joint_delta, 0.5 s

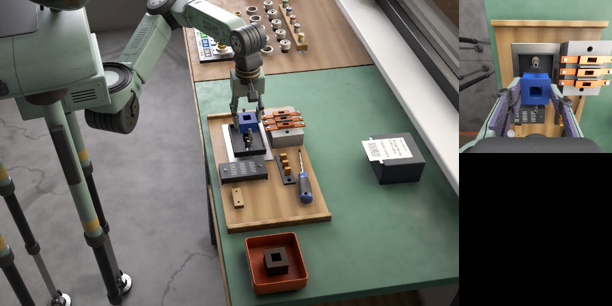R joints -57 106 68 124 64 98 26, 576 -61 103, 0 0 -100, 99 -15 0, 50. Torso joints 601. Base. Camera 220 -1094 1012, 20 69 -69, 96 -30 -1

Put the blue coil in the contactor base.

R500495506505507495498495 B500500500
